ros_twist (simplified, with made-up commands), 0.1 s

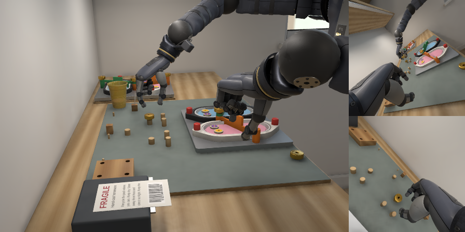R 666 -79 74, -1 0 -100, 97 26 -1, 22, tips 15 21 124, 16 72 125, 6 44 74, -10 40 66, -21 39 59. L 511 311 139, 13 -32 -94, -24 91 -35, 22, tips 14 -21 124, 15 -72 125, 6 -44 74, -10 -41 66, -21 -40 59. Base. Camera 682 869 360, -8 -94 -33, -99 10 -3

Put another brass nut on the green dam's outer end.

right_twist: {linear: {x: 0.017, y: 0.040, z: -0.010}, angular: {x: 0.00, y: 0.00, z: 0.00}}
right_gripper: {position: 0.024}
right_thumb: {thumb_x: 0.000, thumb_y: 0.000, thumb_z: 0.000}
right_index: {index_x: 0.000, index_y: 0.000, index_z: 0.000}
right_middle: {middle_x: 0.000, middle_y: 0.000, middle_z: 0.000}
right_ring: {ring_x: 0.000, ring_y: 0.000, ring_z: 0.000}
right_little: {little_x: 0.000, little_y: 0.000, little_z: 0.000}
left_twist: {linear: {x: 0.022, y: 0.169, z: 0.020}, angular: {x: -0.19, y: 0.02, z: 0.58}}
left_gripper: {position: 0.022}
left_thumb: {thumb_x: 0.000, thumb_y: 0.000, thumb_z: 0.000}
left_index: {index_x: 0.000, index_y: 0.000, index_z: 0.000}
left_middle: {middle_x: 0.000, middle_y: 0.000, middle_z: 0.000}
left_ring: {ring_x: 0.000, ring_y: 0.000, ring_z: 0.000}
left_little: {little_x: 0.000, little_y: 0.000, little_z: 0.000}
cmd_vel: {linear: {x: 0.000, y: 0.000}, angular: {z: 0.00}}
